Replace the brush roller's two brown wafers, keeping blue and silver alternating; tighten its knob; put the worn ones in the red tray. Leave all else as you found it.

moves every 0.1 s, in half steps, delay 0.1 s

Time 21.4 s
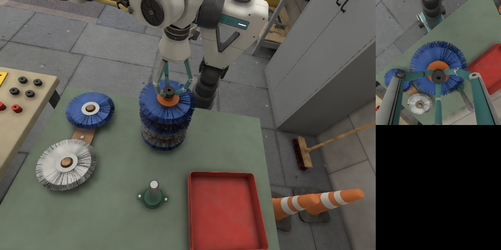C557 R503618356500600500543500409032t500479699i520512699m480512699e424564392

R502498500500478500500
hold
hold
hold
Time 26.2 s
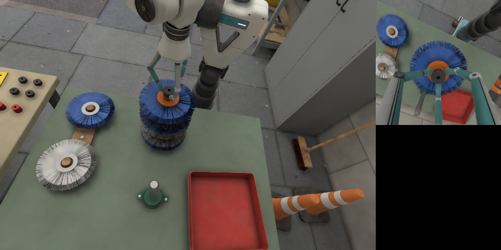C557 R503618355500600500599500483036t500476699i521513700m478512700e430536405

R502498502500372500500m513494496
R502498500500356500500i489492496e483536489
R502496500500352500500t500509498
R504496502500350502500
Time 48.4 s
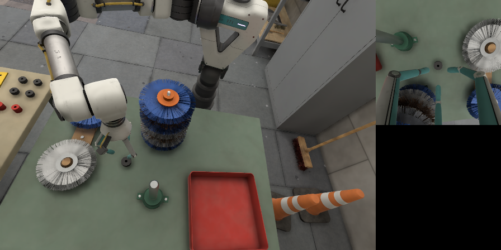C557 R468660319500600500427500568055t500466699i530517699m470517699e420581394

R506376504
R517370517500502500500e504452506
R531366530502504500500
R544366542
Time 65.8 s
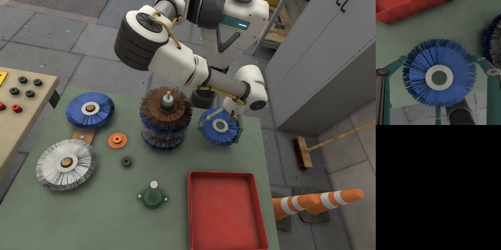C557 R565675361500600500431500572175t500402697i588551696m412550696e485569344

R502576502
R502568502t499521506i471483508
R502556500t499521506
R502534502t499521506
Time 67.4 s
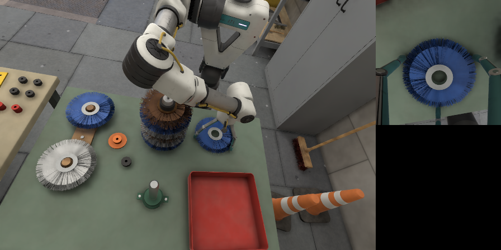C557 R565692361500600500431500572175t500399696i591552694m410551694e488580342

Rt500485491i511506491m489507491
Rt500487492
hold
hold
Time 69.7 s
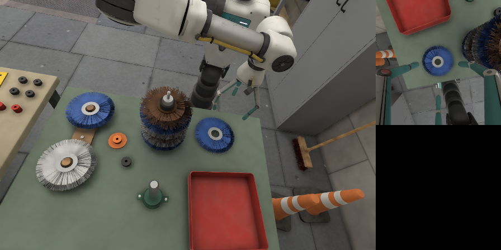C557 R562633360500600500431500572116t500437700i557533700m443533700e475548354

R388412492t500512500i489494500m510494500e380484578
R382414492t500512500i489494500m510494500
R386426492t500505500i490494500m510494500
R392442495t500505500i496498500m504498500
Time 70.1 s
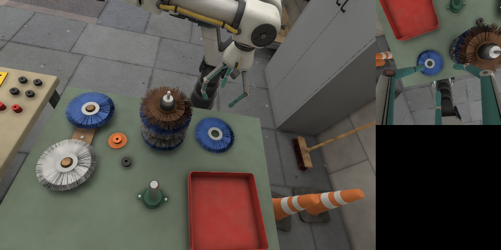C557 R545619359501600500431501573086t500453700i543525699m456525700e456545366

R386462492i496498500m504498500
R376480492t500505499i496498499m504498499
R372492492t500511498i486492498m514492498e403544589
R378500492t500502500i497498500m503498500e413542590
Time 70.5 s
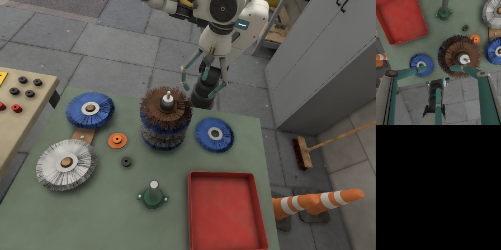C557 R525611357501600500431501572073t500458699i537521699m462522699e440548379

R398512493t500497501i503502501m498501501e430542577
R422528496
R450550497t500497500
R474568499
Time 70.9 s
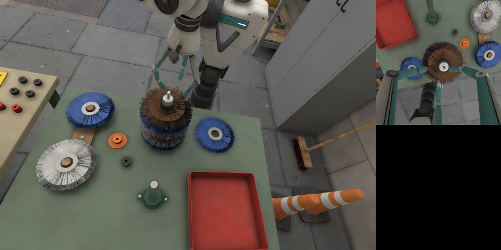C557 R507613356501600500431500572069t500459700i535521699m465520700e427555392

R492582500
R500586500
R502578502
R502564502
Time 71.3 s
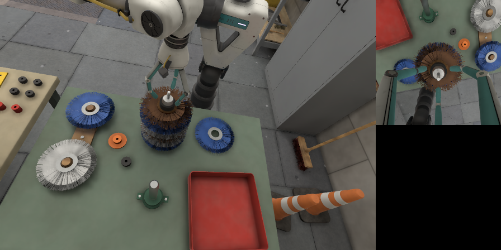C557 R503626355500600500431500572070t500458699i536521700m464521700e424562393

R504540502
R504520502
hold
hold
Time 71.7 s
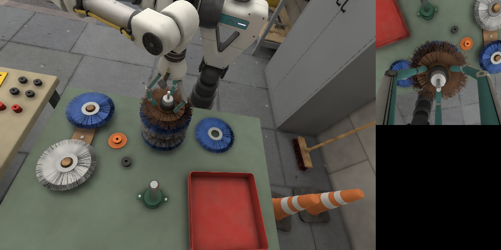C557 R503634355500600500431500572070t500458699i536521700m464521700e423566392

hold
R502498502t500503500i498498500m503499500
Rt500505500i496497500m505497500e496498510
hold
Rt500505500i495498500m504497500
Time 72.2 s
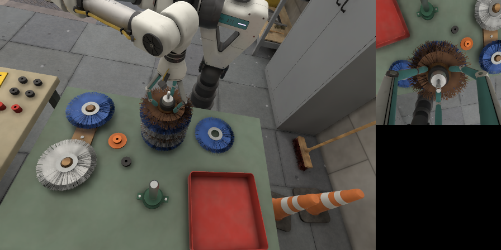C557 R503634355500600500431500572063t500462699i534519700m467519700e423566393

Rt500505500i495498500m505497500
Rt500505500i495498500m505497500
R502498500500502500500t500505500i496497500m505497500
Rt500505500i496497500m501500500
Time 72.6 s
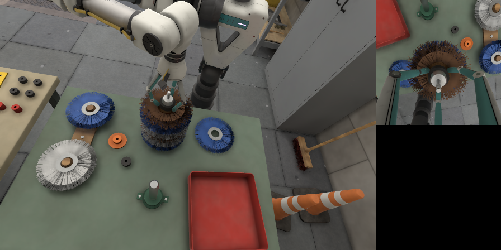C557 R503634355500600500431500572052t500467699i529517700m472516700e423565393

Rt500503500i495497499m505497499
Rt500507498i489494497m512493497
Rt500512497i483490495m518489495
Rm517490495
hold
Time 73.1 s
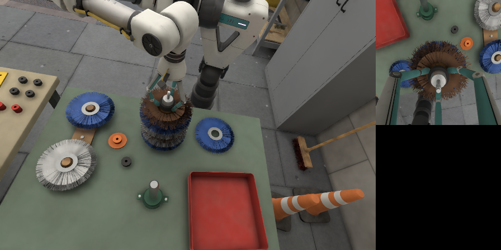C557 R503634355500600500432500573049t500469699i527516699m474515700e423565393

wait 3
R502494502
R502488502
R502478502
R504468502
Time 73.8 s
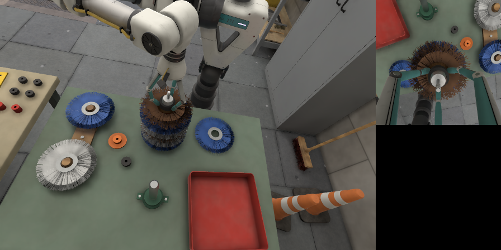C557 R503634355500600500432500573049t500469699i527516699m474515700e423565393

R504450502
R504432502
R502416502
R502410500e505464512
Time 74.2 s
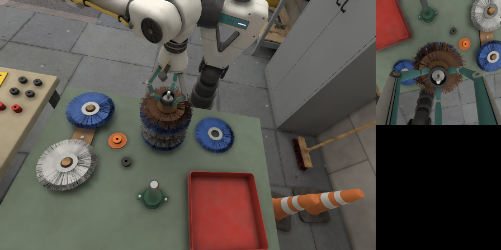C557 R503625355500600500432500573049t500469699i527516699m474515700e424563393

R490416496
R477430489
R455454478
R436482467
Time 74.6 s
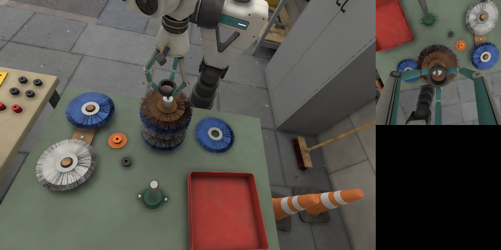C557 R500612354500600500432500573049t500469699i527516699m474515700e425557395

R416516456
R400544449
R389568444
R383582442e470552549
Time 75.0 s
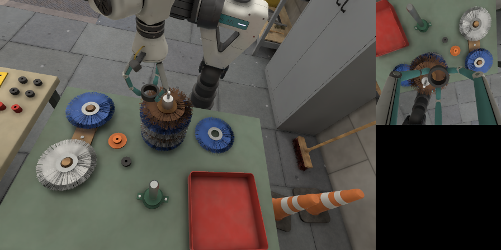C557 R486615346500600500432500573049t500469699i527516699m474515700e421562401

R381590440
R381590440
R379592440
R379592440
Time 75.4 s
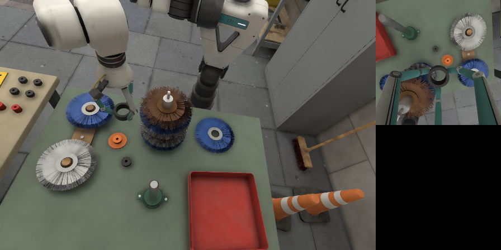C557 R466630336501600501432500573049t500469699i527516699m474515700e416570407

R379592440
R379590440
R379590440e501526490
R381592440
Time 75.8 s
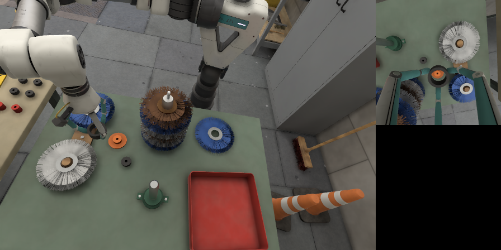C557 R446646326501600501432500573049t500469699i527516699m474515700e415577409

R383588440
R389586444
R404584451i484492496
R426582462
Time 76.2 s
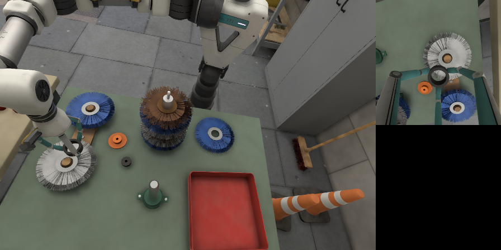C557 R426661316501600501432500573049t500469699i527516699m474515700e416581405

R455572478
R479558489
R492536498
hold
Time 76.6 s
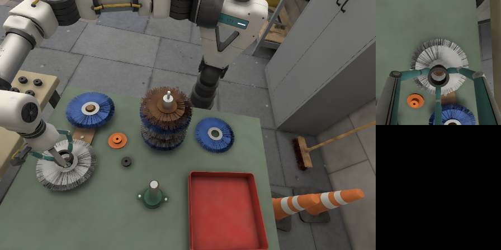C557 R418673312500600501432500573049t500469699i527516699m474515700e417586400

hold
hold
hold
R504504500
R504514498
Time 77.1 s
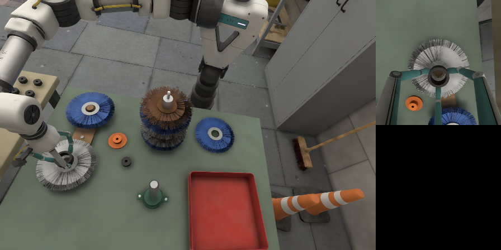C557 R417675312500600500432500573049t500469699i527516699m474515700e417587400

R504518498
R502518500
R502510500
hold
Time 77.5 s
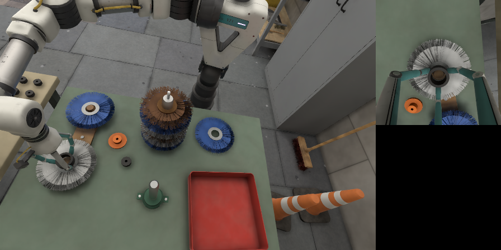C557 R418678311500600500432500573049t500469699i527516699m474515700e418588400

hold
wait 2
R502498502500498500500t500506499i492496498m508495498
Rt500499500i500500501m500500501
R502500502i501500500m499500500
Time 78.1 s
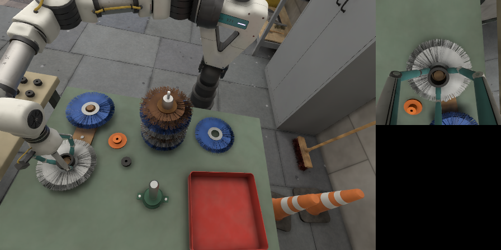C557 R418679311500600500432500573049t500469699i527516699m474515700e418588399

R504494502t500498500i501501500m499501500
R506470502t500498500i502501499m499501499
R510438504t500497500i502501500m498501500
R523416513t500492500i507504500m492504500
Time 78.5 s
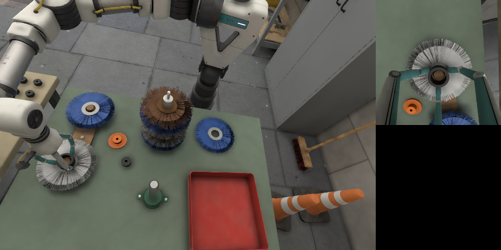C557 R418678311500600500431500572054t500467699i529518700m472516700e418588400

R541408522t500487500i511506500m488507500e491464522
R566410535t500484500i514508500m485509500
R588410544t500483500i515508500m485509500
R605408553t500483500i516509500m485509500
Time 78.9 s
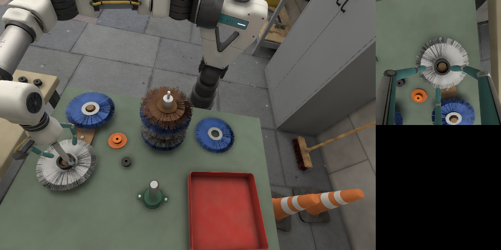C557 R423664314500600500431500572080t500453699i540524700m460523700e416583403

R613406558t500483500i516509500m485509500
R617404560t500483500i516509499m485509499
R617404562t500483500i515508499m485509499
R619404562t500483500i515508500m485509500
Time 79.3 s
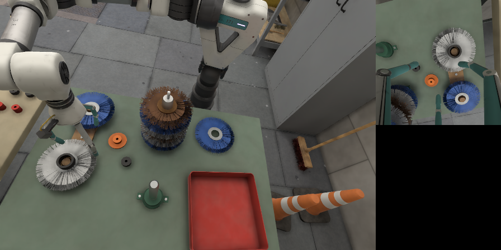C557 R441649323500600499431500572125t500430700i560535700m441534700e415578408

R619406562t500483500i515509500m485509500e504468498
R619406560t500483499i515509499m485508499e508464492
R621408562t500484496i514508496m485508496e511460487
R621410562t500484493i514508493m485508493
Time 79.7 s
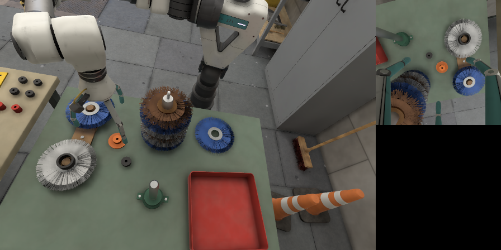C557 R460634333500600499431500573172t500407699i580546699m421546699e415573409

R623412564t500483489i515508489m485509489
R621414564i512507491m488507491
R621420562t500493495i507504494m493504494
R613438560
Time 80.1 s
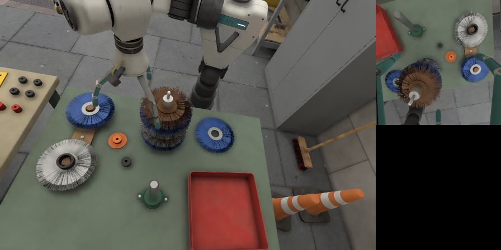C557 R480619343500600499431500572175t500387688i597556689m403556689e419565404

R605460553e528458465
R590488547e524472469
R572512538
R547540526
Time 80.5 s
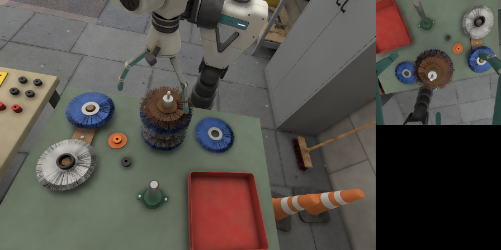C557 R498612352499600499431500572175t500384687i600558687m400558687e424557396

R527562515
R512576509
R506584504
R502588502e486538505
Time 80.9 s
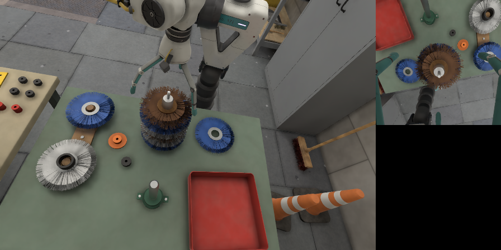C557 R504620355500600500431500572175t500384687i600558687m400558687e425560393

R502588502
R502578500
R504562502
R502540502
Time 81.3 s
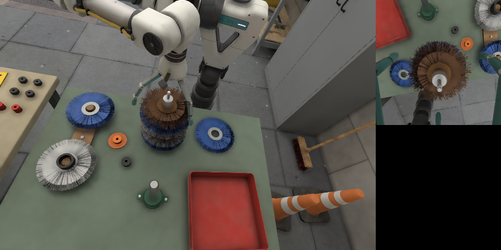C557 R504635355500600500431500572175t500384687i600558687m400558687e424565392

hold
hold
hold
hold
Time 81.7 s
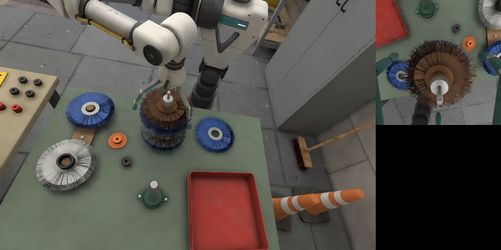C557 R503640355500600500431500572175t500384687i600558687m400558687e423568392

Rt500504503i498499502m503499502
Rt500507505i496498504m505497504
R504498500i496498504
Rt500506504i495497504m504498504
Rt500506504i495497504m503498503
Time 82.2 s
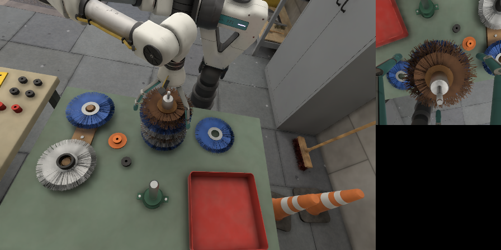C557 R503640355500600500431500572175t500391692i597556690m404555690e423568392

Ri495497504m504498503
Rt500505503i496497503m505497503
Rt500505503i495497503m504497503
Rt500505503i495497503m504498503
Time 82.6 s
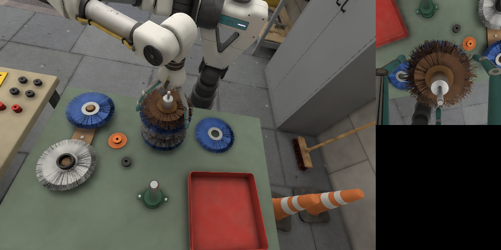C557 R504640355500600500431500572175t500398696i591552694m409552694e423568392

Rt500501500i499500500m503498503
Rt500508502i490495503m509495503
Rt500517504i479488507m520489506
Rt500524507i470482510m529483508
Ri470482509
Rt500522506
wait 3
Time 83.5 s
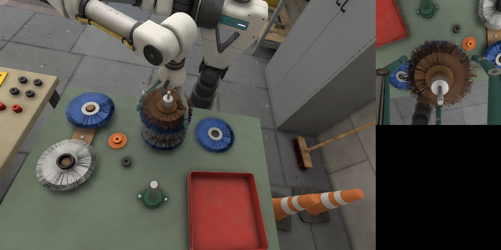C557 R504640355500600500431500572175t500402698i589552695m412551696e423568392

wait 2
R502494502
R502490502
R502480502
R504468502
R504448502
R504430502
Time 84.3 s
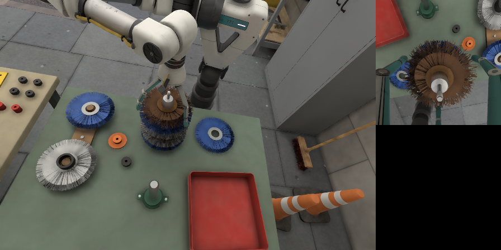C557 R503638355500600500431500572175t500402698i589552695m412551696e423567392

R504416502
R504408500e505462510
R506408498e508460508
R510412493
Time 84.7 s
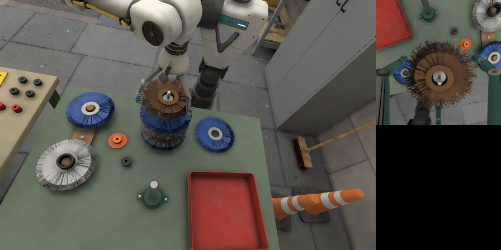C557 R504626355500600500431500572175t500402698i589552695m411551696e424562393

R521430479i470482509m529484508
R534448462
R553470441
R568486423
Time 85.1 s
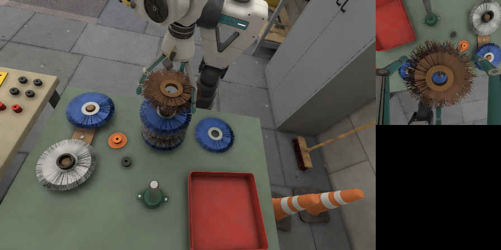C557 R506614352500600500431500572175t500402698i589552695m412552695e428556390

R583502404e572486414
R594518393e583492408
R596540389e591502406
R594562391
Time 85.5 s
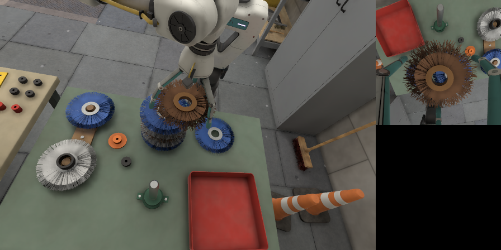C557 R518614337500600501431499572175t500402698i589552695m412552695e440553376

R589580396
R585590400
R583596404
R581598404
